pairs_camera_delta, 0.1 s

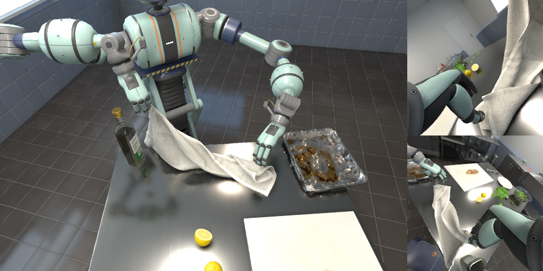R -195 -98 846, 1 46 89, 46 79 -41, 0, tips 17 39 125, 22 50 126, 7 48 126, -12 47 122. L 219 82 927, 0 84 54, 66 -41 63, 45, tips 15 -17 124, 21 -77 125, 4 -77 125, -12 -78 122. Camera 842, -5 -69 -72

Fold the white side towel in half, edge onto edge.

R: position x=+0 y=+0 z=+0 grip=+1 thumb thumb_x=+3 thumb_y=+35 thumb_z=-19 index index_x=-3 index_y=-21 index_z=-11 middle middle_x=-1 middle_y=-12 middle_z=-8 | L: position x=-1 y=-5 z=-4 rotation rx=+1.5 ry=-7.4 rz=-5.1 grip=-1 thumb thumb_x=+0 thumb_y=+0 thumb_z=+0 index index_x=+0 index_y=+0 index_z=+0 middle middle_x=+0 middle_y=+0 middle_z=+0 ring ring_x=-1 ring_y=+0 ring_z=+0
